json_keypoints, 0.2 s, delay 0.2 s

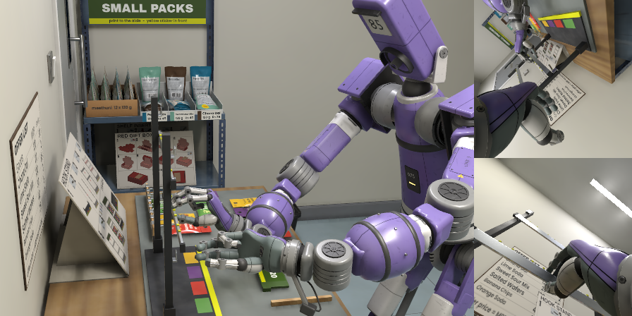R 702 -61 205, 97 -26 0, 0 -1 100, 15, tips 15 31 124, 25 60 126, 6 61 125, -10 43 55. L 766 267 252, 99 -11 11, 10 99 11, 40, tips 15 -19 125, 24 -74 125, 7 -74 125, -10 -40 66. Base. Camera 1155 1153 757, -43 -85 -31, -90 44 2
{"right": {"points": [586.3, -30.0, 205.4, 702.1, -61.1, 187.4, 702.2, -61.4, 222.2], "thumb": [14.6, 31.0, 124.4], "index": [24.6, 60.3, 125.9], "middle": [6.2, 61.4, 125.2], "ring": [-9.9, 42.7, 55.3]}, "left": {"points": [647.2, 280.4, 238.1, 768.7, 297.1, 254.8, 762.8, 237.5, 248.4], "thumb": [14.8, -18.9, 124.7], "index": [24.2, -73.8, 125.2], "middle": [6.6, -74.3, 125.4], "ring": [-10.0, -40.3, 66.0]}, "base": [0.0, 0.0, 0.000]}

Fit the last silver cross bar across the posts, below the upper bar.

{"right": {"points": [599.2, -32.6, 207.9, 715.1, -63.2, 195.7, 715.1, -64.2, 216.2], "thumb": [16.8, 48.3, 118.9], "index": [22.6, 50.5, 122.7], "middle": [5.5, 54.0, 121.9], "ring": [-9.9, 41.9, 55.8]}, "left": {"points": [647.2, 280.4, 238.0, 768.6, 297.2, 254.8, 762.7, 237.5, 248.4], "thumb": [14.1, -19.2, 124.4], "middle": [6.7, -74.5, 125.4], "ring": [-10.0, -40.3, 66.1]}, "base": [-0.1, -0.1, 0.000]}
